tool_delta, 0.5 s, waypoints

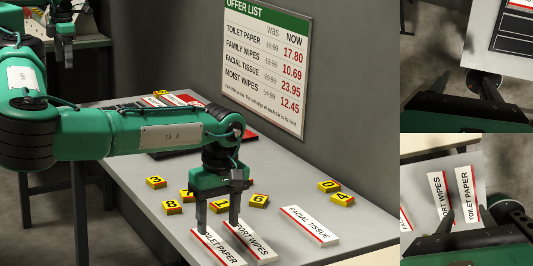R 46 644 1153, 0 100 1, -89 1 -47, 60. L -403 542 1964, 0 100 -1, 49 -1 -87, 80. Base. Camera 695, 1 37 93, 100 -2 0

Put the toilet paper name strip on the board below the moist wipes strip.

R519509506500501501500 L500500500 B500500500
